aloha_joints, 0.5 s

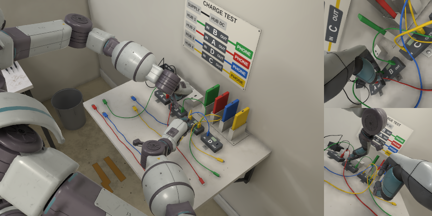R joints 59 57 -88 123 -29 -54 96, 609 -128 900, 56 14 -82, 79 20 57, 10, tips 24 37 133, 26 80 135, 9 54 93. L joints 82 26 -96 91 30 -84 62, 738 80 862, -3 44 -90, -100 6 7, 0, tips 26 -44 153, 24 -71 155, 9 -54 81. Torso joints 543. Base. Camera 73 -696 1882, 41 55 -73, 80 -60 0
[1.438, 0.460, -1.672, 1.591, 0.529, -1.460, 1.091, 0.00, 0.026, -0.044, 0.153, 0.024, -0.071, 0.155, 0.009, -0.054, 0.081, 1.024, 0.992, -1.536, 2.142, -0.500, -0.946, 1.681, 0.09, 0.024, 0.037, 0.133, 0.026, 0.080, 0.135, 0.009, 0.054, 0.093, 0.543, 0.000, 0.000, 0.000]

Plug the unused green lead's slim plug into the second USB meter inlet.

[1.433, 0.464, -1.674, 1.602, 0.521, -1.464, 1.098, 0.00, 0.028, -0.059, 0.148, 0.027, -0.055, 0.149, 0.009, -0.054, 0.081, 1.025, 0.992, -1.535, 2.143, -0.500, -0.946, 1.681, 0.08, 0.024, 0.037, 0.133, 0.026, 0.080, 0.135, 0.009, 0.055, 0.092, 0.543, 0.000, 0.000, 0.000]
